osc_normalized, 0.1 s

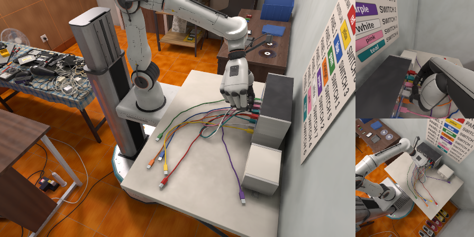R 577 -88 114, 45 0 -89, -10 -99 -5, 0, tips 23 56 155, 26 78 157, 9 62 105, -14 57 93, -30 56 84. Base. Camera 558 -735 698, -29 62 -73, 93 37 -5

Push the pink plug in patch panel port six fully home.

[0.013, -0.002, 0.001, 0.000, 0.000, 0.000, 1.00, 0.000, 0.000, 0.000, 0.000, 0.000, 0.000, 0.000, 0.000, 0.000, 0.000, 0.000, -0.008, 0.000, 0.000, 0.000, 0.000, 0.000, 0.000]
